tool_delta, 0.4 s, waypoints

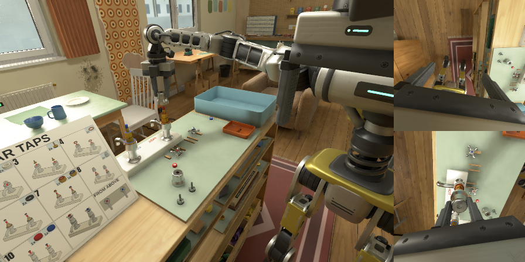R -146 262 755, 0 100 0, 97 0 -26, 35. L 151 123 202, 0 100 0, -63 0 78, 110. Base. Camera 513, -2 50 87, 100 4 0

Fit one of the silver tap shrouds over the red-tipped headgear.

R500500506500500500490 L500500500 B500500500
